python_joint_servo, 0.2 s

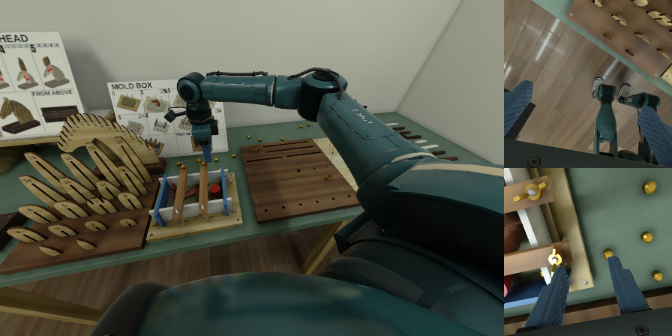R joints 96 28 -96 75 95 -88 -23, 554 -150 93, 1 0 -100, 94 -35 0, 42. L joints -25 135 36 91 130 -92 25, 438 325 298, 0 0 -100, 0 -100 0, 110. Torso joints 378. Base. Head -31 43. Camera 100 -43 441, 62 -38 -68, -52 -85 0
right.servo_j([1.668, 0.480, -1.673, 1.302, 1.666, -1.535, -0.397])
right.gripper.move(0.042)
left.servo_j([-0.432, 2.361, 0.630, 1.582, 2.273, -1.600, 0.442])
left.gripper.move(0.110)
torso.move(0.378)
base.move(0.000, 0.000, 0.000)
head.move(-0.550, 0.750)

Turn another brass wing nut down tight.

right.servo_j([1.667, 0.477, -1.670, 1.346, 1.666, -1.539, -0.353])
left.servo_j([-0.432, 2.360, 0.629, 1.583, 2.272, -1.601, 0.441])
head.move(-0.548, 0.750)
